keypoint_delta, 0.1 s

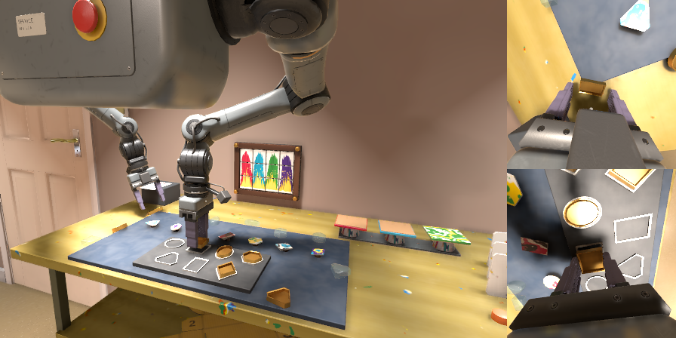R -143 335 711, 0 100 0, -33 0 -94, 42. L -369 335 1013, 31 95 -2, -78 24 -58, 67. Base. Camera 387, 0 20 98, 100 -2 0

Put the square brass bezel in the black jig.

R501499500498501492503501507 L497505503500499501502498499 B500500500
